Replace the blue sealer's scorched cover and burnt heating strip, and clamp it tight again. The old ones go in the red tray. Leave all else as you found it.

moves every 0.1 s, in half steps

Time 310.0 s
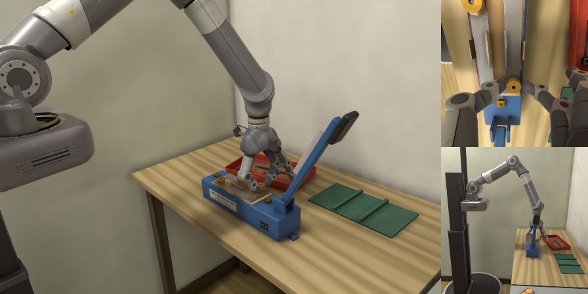C522 R519623478500600500579500561027t500473676i530595676m500523677r470599675e460474473

R497498502500472500500i500516491r500514491
R478498517500466500500i500519489m500502501r500515490
R461498525500470500500i500519488r500516489
R472498493500482500500i500515489r500514490e490486497
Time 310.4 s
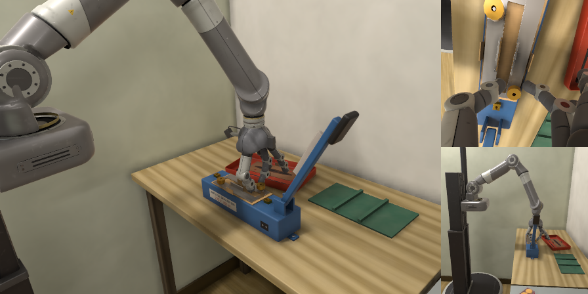C522 R515622481500600500564500577029t500473676i530612667m500525678r470613666e459472472

R495500454i500511491r500510492e507490480
R532500446i500508494r500507495
R559500462
R560502492m500489497
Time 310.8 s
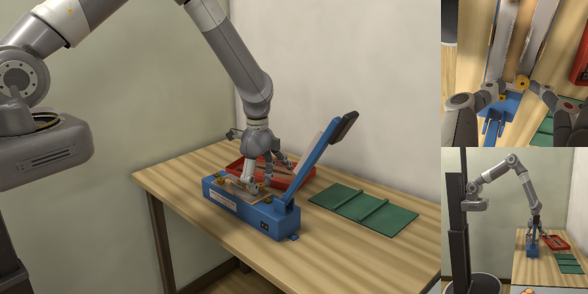C522 R520622473500600500561500579035t500473676i530624657m500531679r470625657e463472468

R541500534m500492498
R505500556m500498499r500501499
R470502556
R443500538m500501500
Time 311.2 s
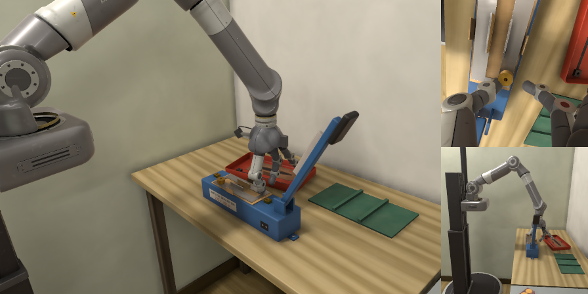C522 R522622479499600499562501579037t500464677i530624657m500524678r470623658e462475472

R436500516t500510498
R459500473t500510498
R492500443t500503500
R532500443
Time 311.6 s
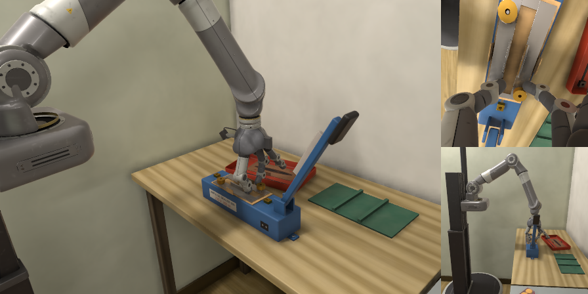C522 R513622478500600500562500579029t500473676i530624657m500525678r470623658e460470470

R558500461t500499500m500497500
R560502492t500499500m500490498
R543500530m500493499
R504500558m500498500
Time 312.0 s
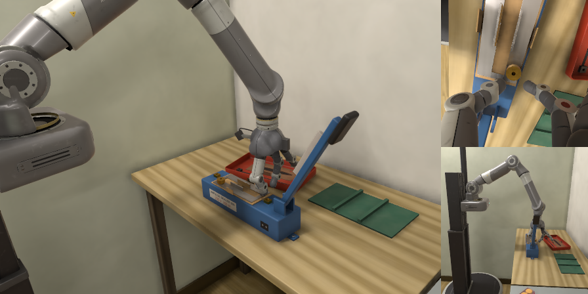C522 R525622476499600500562500579029t500473676i530624657m500525678r470623658e464475469

R469502559r500502498
R442500539m500501500e466482528
R436500516t500510498
R459500473t500510498
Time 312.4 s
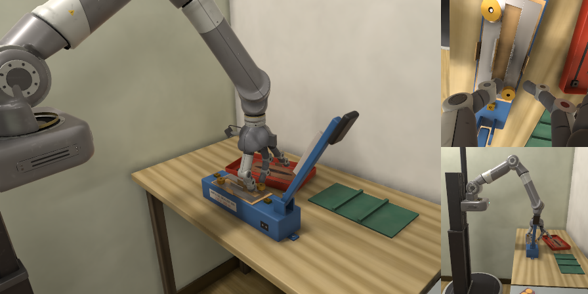C522 R515622482500600500562500579032t500470676i530624657m500525678r470623659e459472473

R492500440t500503499
R531500441
R558500464t500499500
R558502494m500488498
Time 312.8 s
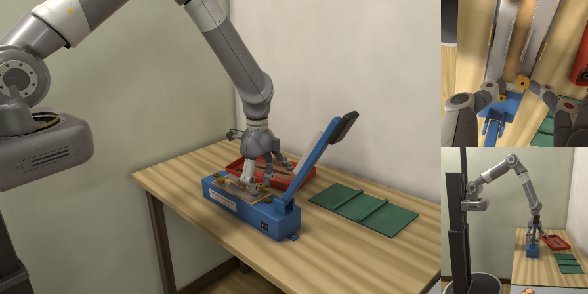C522 R518622474500600500561499579038t500473675i530624657m500534680r470623659e463472468

R541500531
R504500558m500498500
R469500559
R443500538
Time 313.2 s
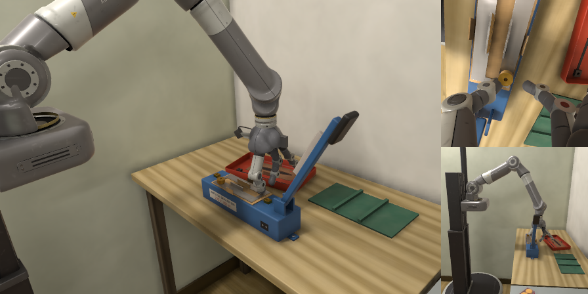C522 R522622479499600499562501579038t500464677i530624657m500525678r470623659e462475472

R436500516t500510498
R459500473t500510498
R492500443t500503500
R531500441
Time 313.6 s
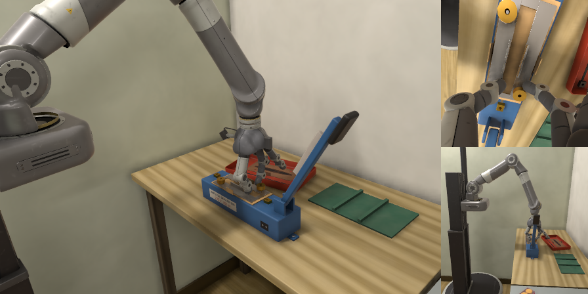C522 R513623477500600500562500579032t500474675i530624657m500528679r470623659e460470470

R557500462
R558502494m500489498e519530505
R543502530m500492498
R506500558m500498499
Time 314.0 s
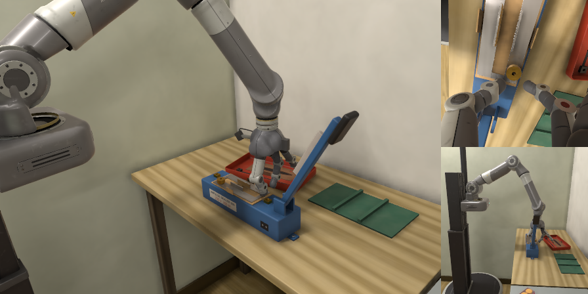C522 R525623476499600500562500579029t500473676i530624657m500525678r470623659e464475469

R469500559
R441500538m500501500
R433500518t500509498
R461500475t500509498
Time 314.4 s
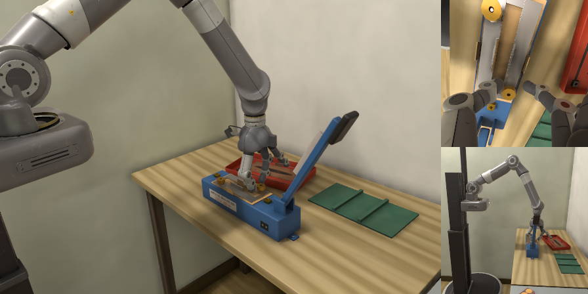C522 R515623482500600500562500579031t500470677i530624657m500525678r470623659e459472473

R494500442t500503499
R531500441
R557500462t500499500
R558502494m500489498
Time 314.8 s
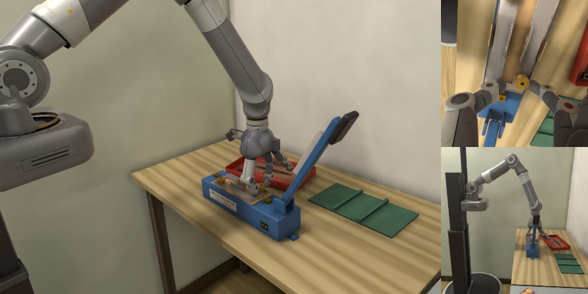C522 R519622473500600500561500579035t500473676i530624657m500531679r470623659e463472467

R543502530m500492499
R505500556m500498500
R469500559
R442498539m500501500
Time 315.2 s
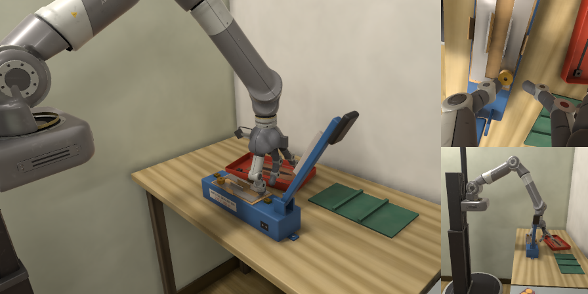C522 R524623479500600499562501579034t500467677i530624657m500524678r470623659e463475471

R434500522t500510498e468474514
R460502503t500510498m500501500
R486500495t500504499
R499500496t500501500
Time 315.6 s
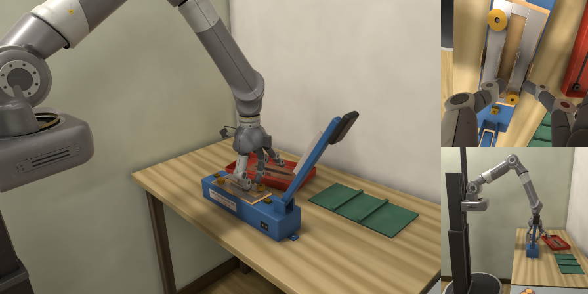C522 R513623482500600500562500579028t500474675i530624657m500525678r470623659e458472474

Rt500499500
R499500496
R501500469
R506502445
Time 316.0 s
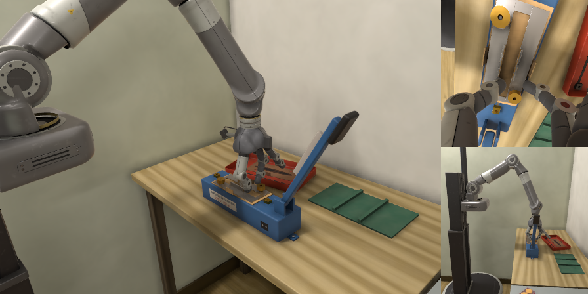C522 R513623480500600500562500579029t500473676i530624657m500525678r470623659e459471472

R530502447
R557502462
R560504492m500489498
R543500533m500492498
